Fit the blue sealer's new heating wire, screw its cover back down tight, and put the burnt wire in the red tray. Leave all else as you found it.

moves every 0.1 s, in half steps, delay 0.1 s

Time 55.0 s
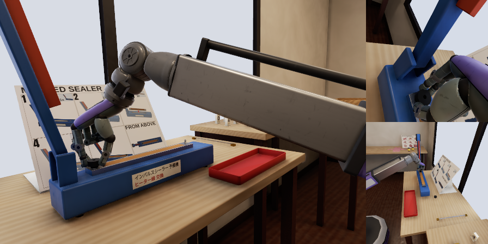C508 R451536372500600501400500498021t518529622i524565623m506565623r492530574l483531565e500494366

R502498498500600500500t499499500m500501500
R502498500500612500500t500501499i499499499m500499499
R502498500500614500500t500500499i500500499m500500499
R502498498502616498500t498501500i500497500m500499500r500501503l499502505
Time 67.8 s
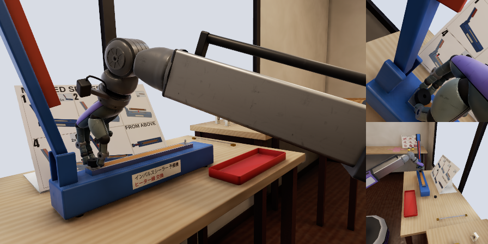C508 R451536372500600499424500565023t515528622i524566622m507566622r492530574l483531565e496494349

R500498500502598498500t500504499i499500500m500499500
R500498500502564498500t501513496i499494499m499495498r500499497l500500499
R502496500500526498500t503521492i499490497m499492496l501499496
R502496500500506498500t504522492i499491498m499492497l502499496
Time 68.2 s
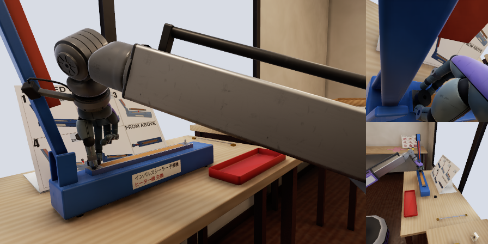C508 R450536372499600500479500598023t513528622i523567623m506565622r491531578l482532570e483494339

Rt504522492i499492498m500491497r500499496l502500496
Rm500492497r500499496l502500496
R502496502500494500500r500499496
R502496502498464500500r500499496l501499496
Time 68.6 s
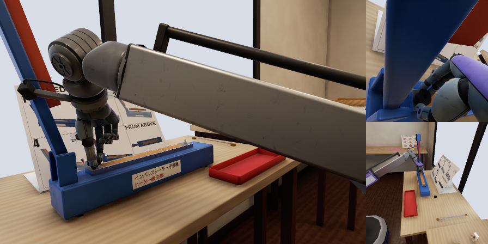C508 R451536372500600501482499598020t513530622i523564622m506564622r491530573l483531564e483494339

R502496502498430500500r500499496l500499496
R502496502500402500500
R502498500500390500500t502521492r500499496l500500498
R500498500500388500500r500500496l500501498
